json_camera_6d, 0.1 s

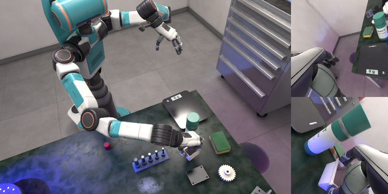R 200 227 876, 31 77 57, 86 -48 19, 56, tips 15 10 123, 24 80 123, 7 81 123, -8 28 67, -17 30 58. L 113 -233 1012, 9 64 76, -91 -26 33, 93, tips 15 10 122, 21 -103 119, 4 -105 123, -13 -106 119, -28 -102 98. Camera 1660, -9 -64 -76
{"right": {"position": [0.200, 0.227, 0.876], "rotation": [-0.417, -0.426, 0.803, 0.856, -0.481, 0.190], "gripper": 0.056, "thumb": [0.015, 0.010, 0.123], "index": [0.024, 0.080, 0.123], "middle": [0.007, 0.081, 0.123], "ring": [-0.008, 0.028, 0.067], "little": [-0.017, 0.030, 0.058]}, "left": {"position": [0.113, -0.233, 1.012], "rotation": [-0.406, 0.721, -0.562, -0.909, -0.258, 0.327], "gripper": 0.093, "thumb": [0.015, 0.010, 0.122], "index": [0.021, -0.103, 0.119], "middle": [0.004, -0.105, 0.123], "ring": [-0.013, -0.106, 0.119], "little": [-0.028, -0.102, 0.098]}}

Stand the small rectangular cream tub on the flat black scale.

{"right": {"position": [0.159, 0.212, 0.852], "rotation": [-0.396, -0.436, 0.808, 0.868, -0.464, 0.174], "gripper": 0.041, "thumb": [0.016, 0.025, 0.120], "index": [0.023, 0.071, 0.122], "middle": [0.006, 0.072, 0.121], "ring": [-0.008, 0.028, 0.064], "little": [-0.016, 0.031, 0.058]}, "left": {"position": [0.113, -0.232, 1.012], "rotation": [-0.405, 0.721, -0.562, -0.910, -0.257, 0.326], "gripper": 0.093, "thumb": [0.015, 0.010, 0.122], "index": [0.021, -0.103, 0.119], "middle": [0.004, -0.105, 0.123], "ring": [-0.013, -0.106, 0.119], "little": [-0.028, -0.102, 0.098]}}
